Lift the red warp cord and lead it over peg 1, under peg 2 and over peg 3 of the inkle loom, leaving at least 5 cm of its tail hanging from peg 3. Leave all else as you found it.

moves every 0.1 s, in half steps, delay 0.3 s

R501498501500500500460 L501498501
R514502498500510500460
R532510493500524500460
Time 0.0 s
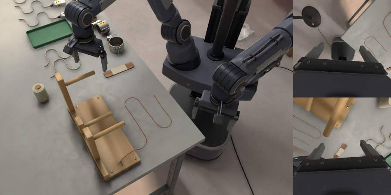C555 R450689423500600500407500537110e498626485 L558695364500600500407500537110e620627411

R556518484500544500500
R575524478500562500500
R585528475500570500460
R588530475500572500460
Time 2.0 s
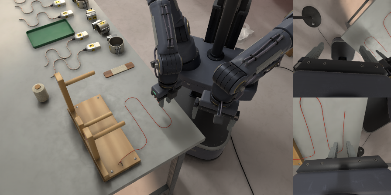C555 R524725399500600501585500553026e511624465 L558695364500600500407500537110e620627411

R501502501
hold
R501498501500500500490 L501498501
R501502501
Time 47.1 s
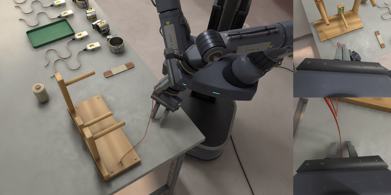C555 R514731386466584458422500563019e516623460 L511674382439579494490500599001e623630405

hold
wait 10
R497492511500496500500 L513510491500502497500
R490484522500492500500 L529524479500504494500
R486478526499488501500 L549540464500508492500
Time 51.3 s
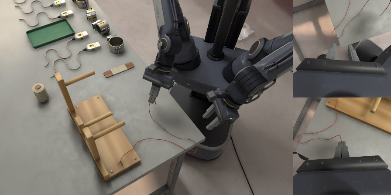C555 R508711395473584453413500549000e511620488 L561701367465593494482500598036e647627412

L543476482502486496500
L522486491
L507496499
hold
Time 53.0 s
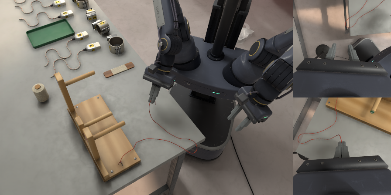C555 R508711395473584453413500549000e511620488 L576692360471595489464500593036e651625418

R482410408497488500500
R482408406497486500500
R481404401497486500500
R479404403496486501500
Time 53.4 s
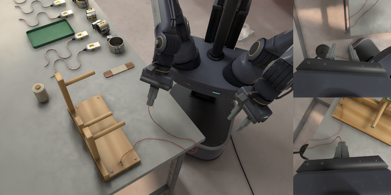C555 R505699382476583450410499543000e510620482 L576692360471595489464500593036e651625418

R475402410493488504500
R467396416488492505500
R461390427481496506500
R454384437474498507500
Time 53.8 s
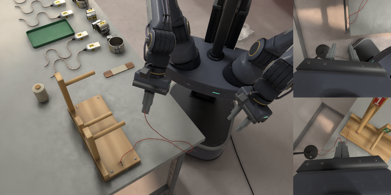C555 R501679361481582447406500533000e509623469 L576692360471595489464500593036e651625418

R446380452468502510500
R440382463465508512500
R434378468461510514500
R438382473460510515500
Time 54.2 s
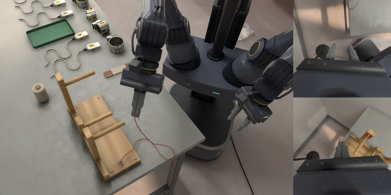C555 R492656346480574436405500530000e509626461 L576692360471595489464500593036e651625418

R437378481460510515500
R441376489461510516500
R446372500459510518500
R451368512458510519500
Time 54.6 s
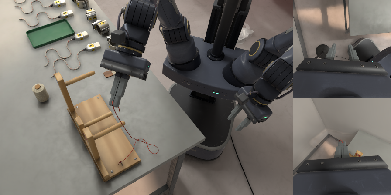C555 R478631340468551420407500537000e509626460 L576692360471595489464500593036e651625418

R458368528458508519500
R461370538458508519500
R462384553464510517500
R458396567472514514500
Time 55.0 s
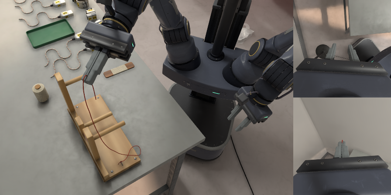C555 R467604340458523412410500543000e509626461 L576692360471595489464500593036e651625418

R450426582485516508500
R446460589499518501500
R449496587510516493500
R461530570519514488500
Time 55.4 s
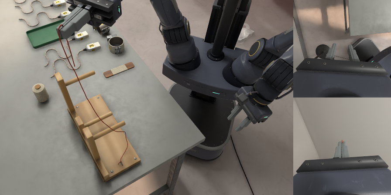C555 R457580354448497414414500552000e509624467 L576692360471595489464500593036e651625418

R477570543526508482500
R491598519529504479500
R500622503534500475500
R507634496535498473500
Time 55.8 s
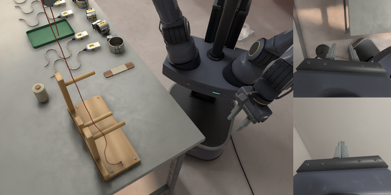C555 R449585368441511420420500559000e509622476 L576692360471595489464500593036e651625418

R510638493535498473500
R510636493537498475500
R510636493537498475500
R509634492535500476500
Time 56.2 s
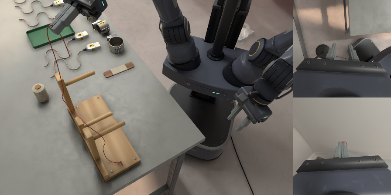C555 R449609368445536425419500559000e508622477 L576692360471595489464500593036e651625418

R510638493532504476500
R510638496529508479500e485514465 L501500501
R510634499525516480500
R510636502521522481500
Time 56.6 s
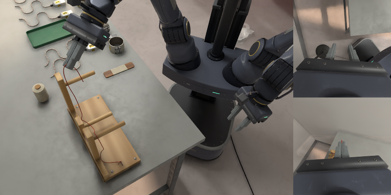C555 R451638366454563437419500559000e506624471 L576692360471595489464500593036e651625418

R511632503516528485500
R512634505513532488500
R512634505511532488500
R511634506509530489500
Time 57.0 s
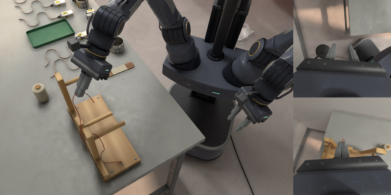C555 R453667365458579455427500569000e504626465 L576692360471595489464500593036e651625418

R514622509506522492500
R519614512505516493500
R522606515
R522596515
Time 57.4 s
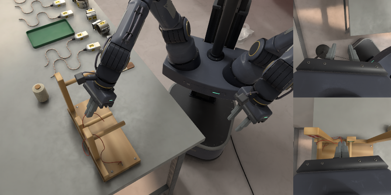C555 R455695366456585471444500583000e505630456 L576692360471595489464500593036e651625418

R519576512
R517556509
R508528506
R504508504
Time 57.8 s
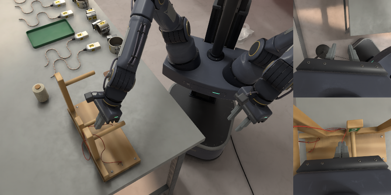C555 R459717369457586474449500586000e506632451 L576692360471595489464500593036e651625418

hold
hold
hold
hold
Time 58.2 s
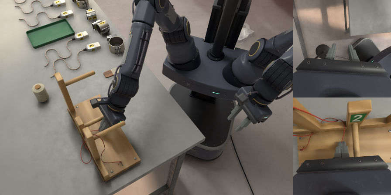C555 R461723370457586474448500586000e506632450 L576692360471595489464500593036e651625418

R511500509500502500500
R525502518
R541504528
R551504535
R555504540
R553506541e514482525
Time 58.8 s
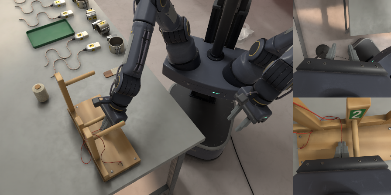C555 R464723372457586475449500586000e509630451 L576692360471595489464500593036e651625418

R545506532
R533504524
R518500514
hold
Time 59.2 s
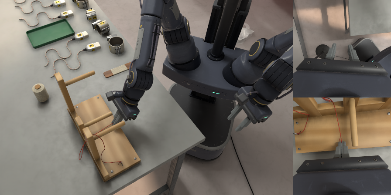C555 R475725380456586475449500586000e512626456 L576692360471595489464500593036e651625418

hold
hold
hold
hold
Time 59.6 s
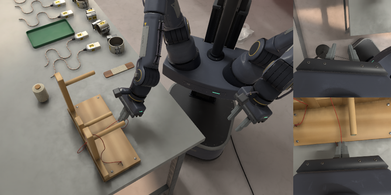C555 R478725382457586475449500586000e513626457 L576692360471595489464500593036e651625418

hold
hold
hold
hold
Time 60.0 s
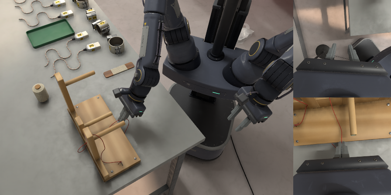C555 R478725382457586475449500586000e513626457 L576692360471595489464500593036e651625418

hold
hold
hold
hold
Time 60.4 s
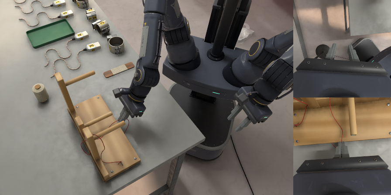C555 R478725382457586475449500586000e513626457 L576692360471595489464500593036e651625418

hold
hold
R501500504
R499508517
